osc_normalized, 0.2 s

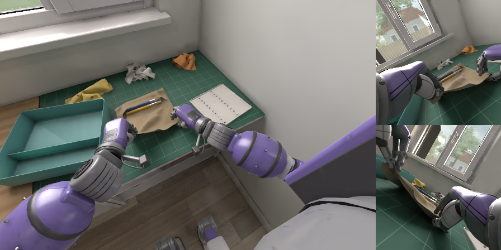R 485 -118 23, 52 26 -81, 79 21 58, 11, tips 15 32 125, 21 58 126, 4 59 125, -13 56 122. L 451 44 82, 39 -20 -90, -91 5 -41, 0, tips 13 -43 124, 22 -50 126, 5 -51 125, -13 -47 122. Base. Head -23 56. Camera 151 -28 500, 51 -22 -83, -40 -92 0

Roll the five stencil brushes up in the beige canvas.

[-0.016, -0.005, -0.011, -0.002, 0.013, 0.000, 0.95, 0.001, 0.018, 0.000, 0.000, -0.024, 0.001, 0.000, -0.020, 0.000, 0.000, -0.021, 0.003, 0.000, 0.000, 0.000, 0.000, 0.000, 0.000, 1.00, 0.000, 0.000, 0.000, 0.000, 0.000, 0.000, 0.000, 0.000, 0.000, 0.000, 0.000, 0.000, 0.000, 0.000, 0.000, 0.000, 0.000]
